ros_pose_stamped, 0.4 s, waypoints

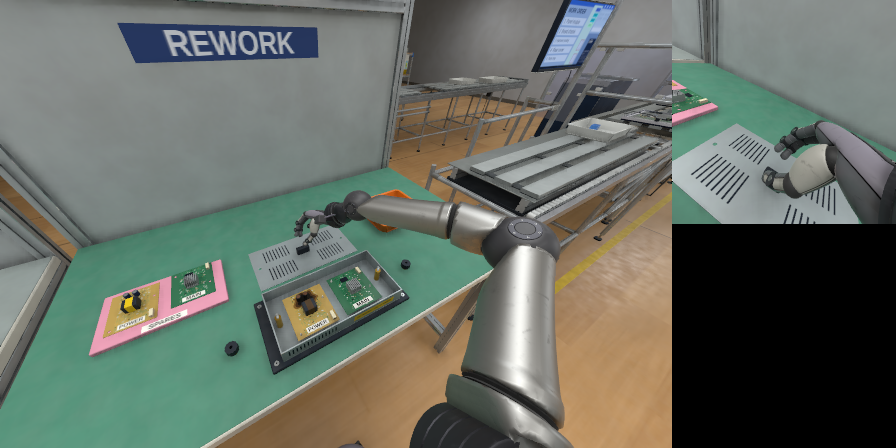R 578 -174 879, 3 53 -85, 99 7 9, 26, tips 12 20 104, 20 59 105, 5 59 105, -9 34 56. Base. Camera 127 -42 1306, 68 -36 -63, -47 -88 0
pose: {position: {x: 0.5783, y: -0.1744, z: 0.8792}, orientation: {x: -0.645, y: -0.712, z: -0.216, w: 0.171}}
gripper: {position: 0.0259}
thumb: {thumb_x: 0.0124, thumb_y: 0.0203, thumb_z: 0.1041}
index: {index_x: 0.0198, index_y: 0.0586, index_z: 0.1049}
middle: {middle_x: 0.0051, middle_y: 0.0590, middle_z: 0.1050}
ring: {ring_x: -0.0087, ring_y: 0.0342, ring_z: 0.0556}
base: {forward: 0.0000, left: 0.0000, turn_left: 0.000}

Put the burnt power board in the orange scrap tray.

pose: {position: {x: 0.4082, y: -0.1428, z: 0.8846}, orientation: {x: -0.670, y: -0.683, z: -0.206, w: 0.206}}
gripper: {position: 0.0327}
thumb: {thumb_x: 0.0124, thumb_y: 0.0164, thumb_z: 0.1041}
index: {index_x: 0.0198, index_y: 0.0616, index_z: 0.1049}
middle: {middle_x: 0.0051, middle_y: 0.0619, middle_z: 0.1050}
ring: {ring_x: -0.0088, ring_y: 0.0342, ring_z: 0.0553}
base: {forward: -0.0001, left: 0.0001, turn_left: 0.000}
